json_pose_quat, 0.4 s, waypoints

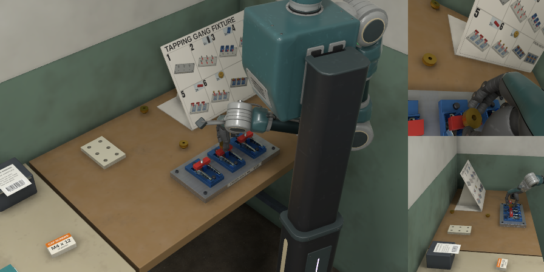R 302 63 82, 7 -2 -100, 97 -25 7, 25, tips 16 28 123, 23 68 125, 6 68 124, -10 40 65, -21 39 59. Base. Camera -883 628 1159, 72 -30 -62, -39 -92 0
{"arm": {"position": [0.302, 0.063, 0.082], "rotation": [0.026, 0.789, 0.613, 0.021], "gripper": 0.025, "thumb": [0.016, 0.028, 0.123], "index": [0.023, 0.068, 0.125], "middle": [0.006, 0.068, 0.124], "ring": [-0.010, 0.040, 0.065], "little": [-0.021, 0.039, 0.059]}, "base": [0.000, 0.000, 0.000]}

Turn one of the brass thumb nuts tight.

{"arm": {"position": [0.302, 0.064, 0.080], "rotation": [0.026, 0.796, 0.605, 0.021], "gripper": 0.007, "thumb": [0.018, 0.052, 0.115], "index": [0.022, 0.054, 0.121], "middle": [0.006, 0.056, 0.120], "ring": [-0.010, 0.041, 0.063], "little": [-0.021, 0.039, 0.058]}}
